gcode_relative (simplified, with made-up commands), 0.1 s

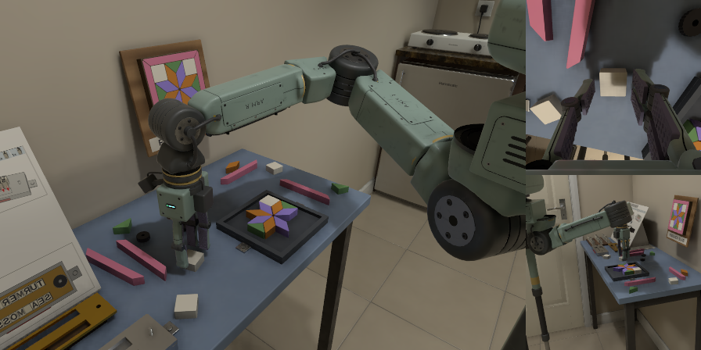R 574 288 38, 0 0 -100, 57 -82 0, 47. Base. Camera 71 487 486, 71 -51 -48, -58 -82 2

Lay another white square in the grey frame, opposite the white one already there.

G91 G1 X0.5 Y0.5 Z-0.2
